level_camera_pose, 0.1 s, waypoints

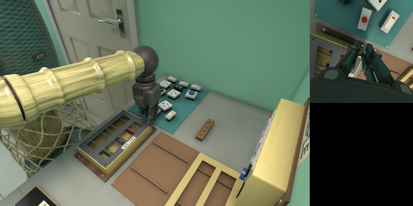R -38 479 495, 1 100 2, 87 0 -50, 16. Camera 1321, -2 64 77, 100 4 0
R490620374501600502587500450016

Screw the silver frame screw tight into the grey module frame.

R487620374499600502595501531016
